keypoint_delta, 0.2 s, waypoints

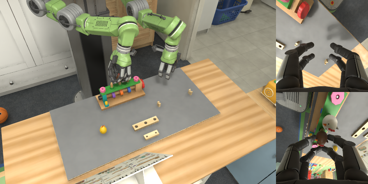R -84 718 714, -21 96 -19, 75 4 -67, 25, tips 18 -21 146, 18 20 146, -18 4 146, -18 -6 146. L 161 739 785, 0 100 0, 45 0 89, 43, tips 18 29 147, 18 -30 147, -18 -29 147, -18 30 147. Base. Camera 869, 2 75 66, 100 -2 0

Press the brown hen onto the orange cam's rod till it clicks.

R501503501509500489489499508t500504499i500494499m500495498r500505498 L499500500499500496503500504t500500500i500500500m500500500r500500500 B500500500
